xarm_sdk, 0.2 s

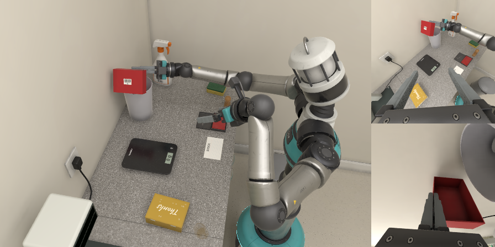R 743 -213 297, 93 35 14, -7 52 -85, 1. L 367 126 427, 57 -46 -68, -68 -73 -9, 80. Camera 314 850 1152, 13 -67 -73, -98 -19 1
right.set_servo_cartesian([742.9, -213.3, 297.1, -80.9, 30.5, -64.6])
right.set_gripper_position(12)
left.set_servo_cartesian([367.3, 125.9, 427.1, -172.7, -46.6, -48.6])
left.set_gripper_position(850)

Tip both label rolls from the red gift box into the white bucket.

right.set_servo_cartesian([743.2, -213.4, 296.6, -80.9, 30.4, -64.5])
right.set_gripper_position(0)
left.set_servo_cartesian([367.1, 126.0, 427.2, -172.7, -46.6, -48.6])
